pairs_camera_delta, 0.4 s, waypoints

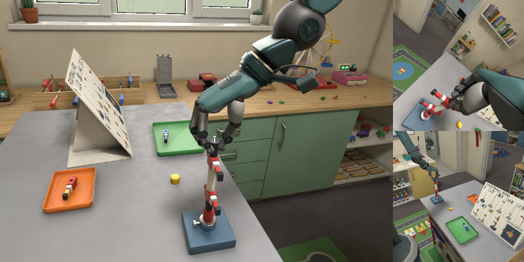R 34 24 485, -7 87 49, -99 0 -13, 7, tips 15 35 124, 24 56 125, 7 58 125. Base. Camera 1282, 4 -88 -47

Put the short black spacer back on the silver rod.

position x=+0 y=+0 z=+0 rotation rx=-0.1 ry=-0.1 rz=-0.1 grip=+2 thumb thumb_x=+0 thumb_y=-2 thumb_z=+0 index index_x=+0 index_y=+2 index_z=+0 middle middle_x=+0 middle_y=+2 middle_z=+0 | base forward=+0 left=+0 turn_left=+0.0
